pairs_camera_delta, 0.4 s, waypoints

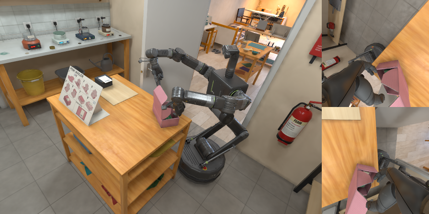R -28 -189 1415, 18 94 -30, 21 26 94, 64, tips 15 7 124, 24 86 125, 7 86 125, -10 40 66, -22 39 60. L 76 9 1226, -32 -8 94, -55 -80 -25, 64, tips 15 -8 124, 24 -86 125, 6 -86 125, -10 -40 66, -21 -39 60. Base. Camera 1807, 11 -79 -60

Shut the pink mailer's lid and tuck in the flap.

R: position x=-12 y=+18 z=+11 rotation rx=-2.5 ry=+8.8 rz=+1.8 grip=+1 thumb thumb_x=+0 thumb_y=+0 thumb_z=+0 index index_x=+0 index_y=+0 index_z=+0 middle middle_x=+0 middle_y=+0 middle_z=+0 ring ring_x=+0 ring_y=+0 ring_z=+0 little little_x=+0 little_y=+0 little_z=+0 | L: position x=-25 y=-13 z=-3 rotation rx=+3.8 ry=-8.1 rz=-5.1 grip=-1 thumb thumb_x=+0 thumb_y=+0 thumb_z=+0 middle middle_x=+0 middle_y=+0 middle_z=+0 ring ring_x=+0 ring_y=-1 ring_z=+0 little little_x=+1 little_y=+0 little_z=+0 | base forward=+0 left=+0 turn_left=+0.0
